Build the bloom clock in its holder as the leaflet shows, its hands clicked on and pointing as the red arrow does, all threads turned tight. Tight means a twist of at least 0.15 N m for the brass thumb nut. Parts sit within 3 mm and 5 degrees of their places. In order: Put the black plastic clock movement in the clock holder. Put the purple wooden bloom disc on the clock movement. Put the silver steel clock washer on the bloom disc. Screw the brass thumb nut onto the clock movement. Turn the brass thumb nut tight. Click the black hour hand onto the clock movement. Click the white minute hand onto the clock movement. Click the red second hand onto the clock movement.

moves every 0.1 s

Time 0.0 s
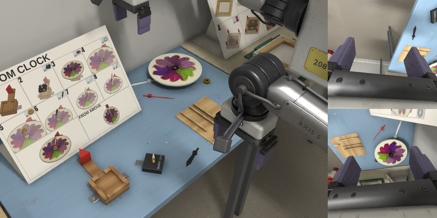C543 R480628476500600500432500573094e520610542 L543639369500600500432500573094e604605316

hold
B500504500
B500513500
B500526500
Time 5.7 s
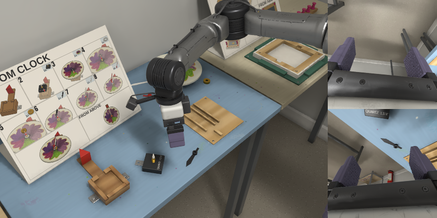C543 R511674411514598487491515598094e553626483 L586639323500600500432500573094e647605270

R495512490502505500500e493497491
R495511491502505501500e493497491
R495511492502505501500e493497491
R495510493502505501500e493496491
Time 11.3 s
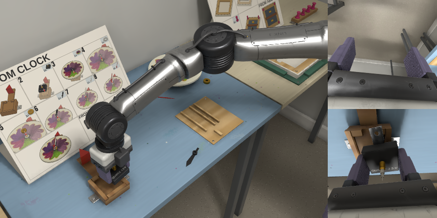C543 R470688389501600500567499574055e535622437 L586639323500600500432500573094e647605270

R481509489500514501500
R491507495500508501500
hold
hold
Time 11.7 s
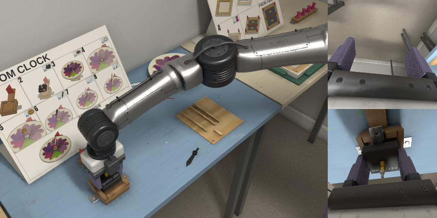C543 R466690387500600500574500567055e535625427 L586639323500600500432500573094e647605270

hold
hold
R502504500
R502507500500499500500
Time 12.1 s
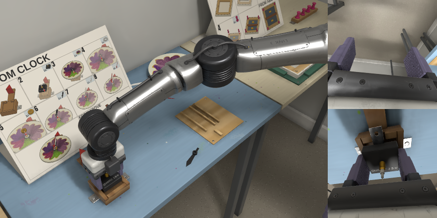C543 R467691387500600500574500568055e535625427 L586639323500600500432500573094e647605270

R502508500
R501506499
R500504499
R500504500
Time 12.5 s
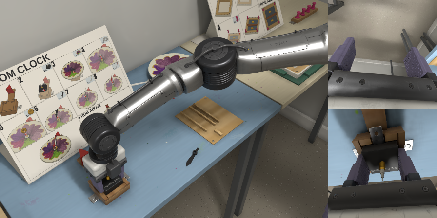C543 R467694387500600500573500568055e535626427 L586639323500600500432500573094e647605270

R500504501
R500503501
hold
R500501500
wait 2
R500501500500500500513
hold
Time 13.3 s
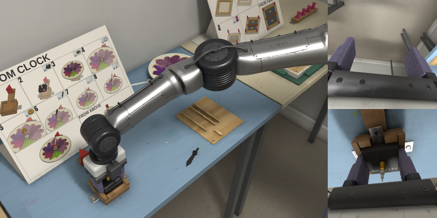C543 R467695387500600500573500568055e535627426 L586639323500600500432500573094e647605270

hold
hold
hold
hold
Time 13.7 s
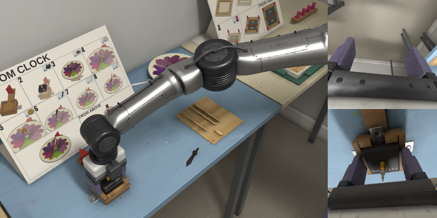C543 R467695387500600500573500568068e535627426 L586639323500600500432500573094e647605270

hold
hold
R500488500
R501475501501499500503e497483510
R503462507504496502500e497474522
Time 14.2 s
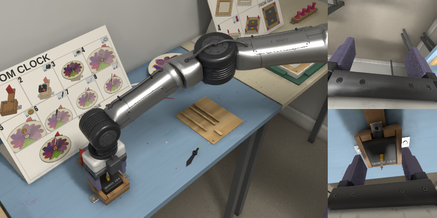C543 R467688388500600502572499569069e535624428 L586639323500600500432500573094e647605270

R508457515507492504500e499471534
R519467529511487505500
R528482541515484506500
R532493548517482507500
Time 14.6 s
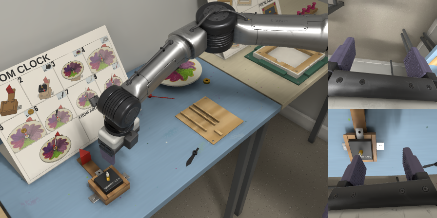C543 R476675402488598518557492582071e536613448 L586639323500600500432500573094e647605270

R532497549518481506500
R532498548518481505500
R532498547518482504500
R532498548518482503500
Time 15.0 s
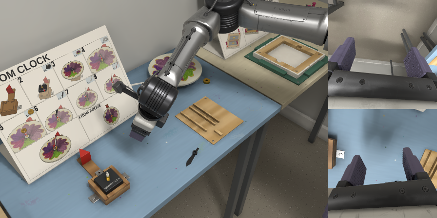C543 R490674423472588538534472590071e543612469 L586639323500600500432500573094e647605270

R532497548518481503500
R532497548518481502500
R532498547519481502500
R531498546518481502500
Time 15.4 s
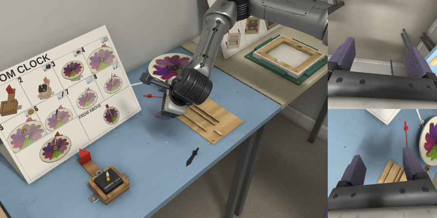C543 R504673443456575550509449585071e556612488 L586639323500600500432500573094e647605270

R531497546518482502500
R531497547518482502500e543501538 Le500500499
R531497546518481502500e549499538
R532498545518481503500e552494534
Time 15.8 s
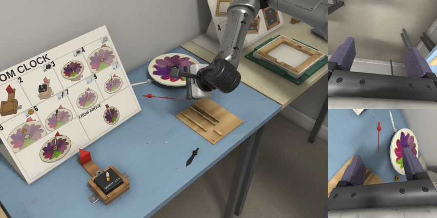C543 R517672464438559552489428568071e574612505 L586639323500600500432500573094e647605270

R532497545518482504500
R531496544518482504500
R531496544518482504500
R531496544518482505500e550471514
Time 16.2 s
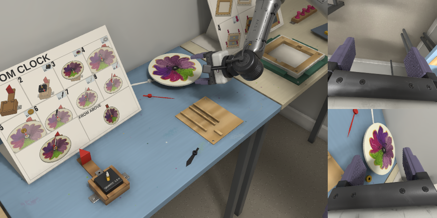C543 R531670483421541546479412542071e597602516 L586639323500600500432500573094e647605270

R531498543518483506500e544476508
R530502541518484507500
R526508536517486506500
R518513524514489505500
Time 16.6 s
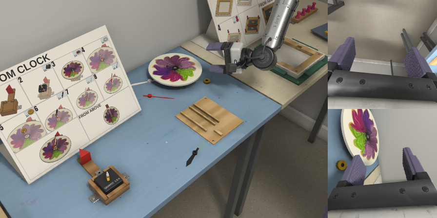C543 R542671499410524537481403515071e612594519 L586639323500600500432500573094e647605270

R509515511509492504500
R502510503504496502500
hold
hold
hold
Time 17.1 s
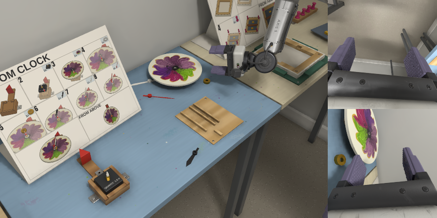C543 R544676502407518531483402506071e611596519 L586639323500600500432500573094e647605270

R499506501
R498512501
R495518502
R492521504
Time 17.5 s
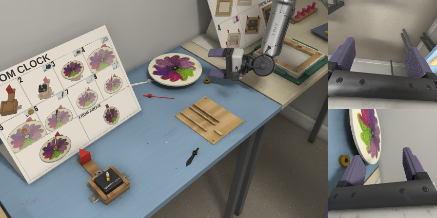C543 R544679502407518531483402506071e608600519 L586639323500600500432500573094e647605270

R486519506
R481515508
R479509508
R480505507500501500500
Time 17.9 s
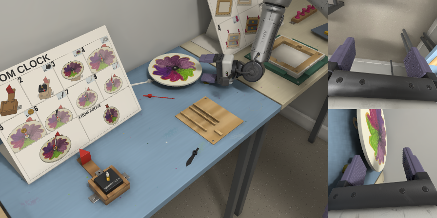C543 R536687505407517531484402506071e601605518 L586639323500600500432500573094e647605270

R484503506
R488502504
hold
hold
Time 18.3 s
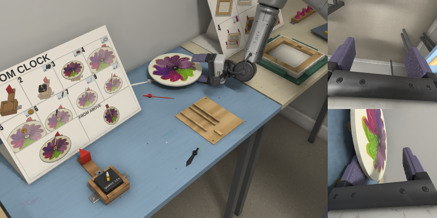C543 R531688507407517532484401506071e598606517 L586639323500600500432500573094e647605270

R500500500500500500460
R500500500501500500460
R500500500500500500460
hold
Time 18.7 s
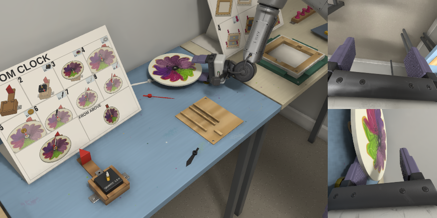C543 R531688507407517532484401506061e598606517 L586639323500600500432500573094e647605270

R500500500500500500460
R500500500500500500460
R500500500500500500460
R500500500500500500466
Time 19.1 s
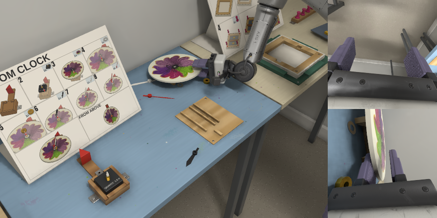C543 R531688507407517532484401506023e598606517 L586639323500600500432500573094e647605270

hold
hold
hold
hold
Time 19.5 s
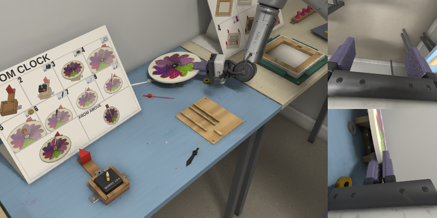C543 R531688507407517532484402506006e598606517 L586639323500600500432500573094e647605270

hold
hold
R500489500
R499477498
R499467489
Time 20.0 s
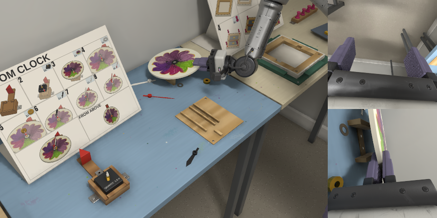C543 R531682506407518532483402506006e602603518 L586639323500600500432500573094e647605270

R497463475
R495473461501499502500
R493486452
R493495447e474518494
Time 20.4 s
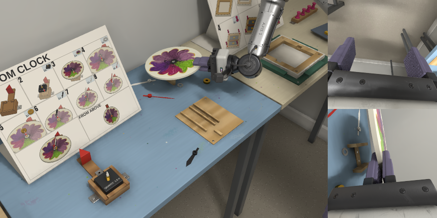C543 R529672491407517532484401505006e601600517 L586639323500600500432500573094e647605270

R493499447501500502500e460518488
R491500447e446513479
R489500447e444513473
R487501448500500502500e449517471
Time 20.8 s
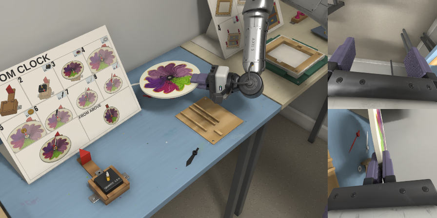C543 R525672465407515532486401504006e581606509 L586639323500600500432500573094e647605270

R485501450
R481501451
R477500452501499502500
R476500452
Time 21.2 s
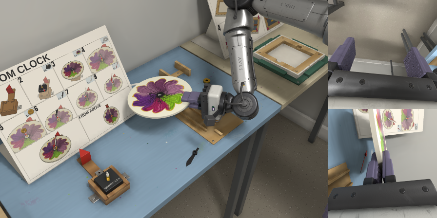C543 R518672446406513532488401504006e562614495 L586639323500600500432500573094e647605270

R476500452
R475500453500500501500
R475500454500499502500
R475500453e474507457
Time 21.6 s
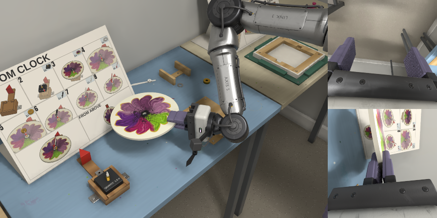C543 R506673423406511532489401504006e549620477 L586639323500600500432500573094e647605270

R475501453501500501500
R475500453501500502500
R476500453
R476501453500499501500e486506456
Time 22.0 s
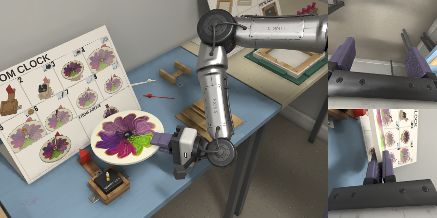C543 R495673402406510532491400503006e540623458 L586639323500600500432500573094e647605270

R476502453e488505455
R476504455500500502500e491507456
R479508460e495511460
R486512473e498510470
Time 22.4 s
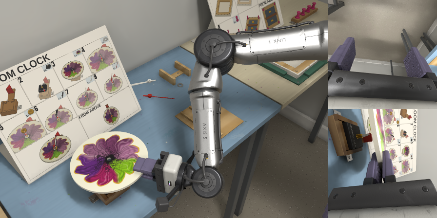C543 R486676384406508532492400503006e536627439 L586639323500600500432500573094e647605270

R492514485
R497509495501499501500
R499503499
hold
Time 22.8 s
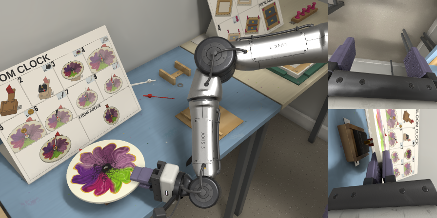C543 R484679381405508532493400502006e536629433 L586639323500600500432500573094e647605270

hold
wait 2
R500503501
R500506502
R501509501
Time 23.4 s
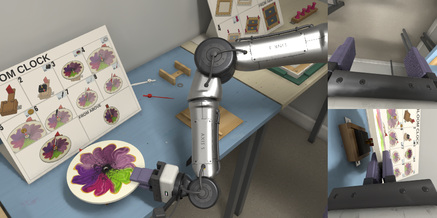C543 R484680382405508532493400502006e536630433 L586639323500600500432500573094e647605270

R501510500
R500510500
R499508500
R500507500
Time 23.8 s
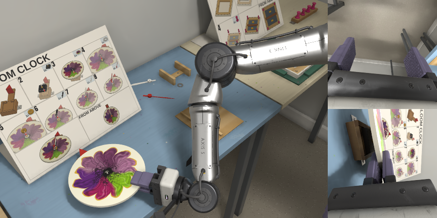C543 R484685382405508532493400502006e537632432 L586639323500600500432500573094e647605270

R500506500
R500505500
R500505500
R500505500
